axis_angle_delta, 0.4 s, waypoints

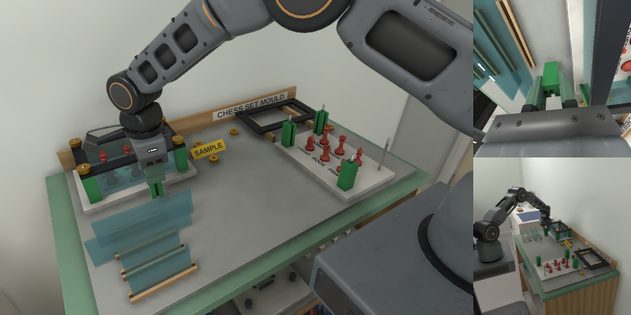R 531 315 100, 0 1 -100, 100 -5 0, 25. Base. Camera 11 418 495, 70 -41 -58, -52 -85 -1

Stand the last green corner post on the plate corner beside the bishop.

position: -2.8 -6.5 6.0; rotation: 0.00 0.01 -1.00 25.3; gripper: 0.0
base: 0.0 0.0 0.0
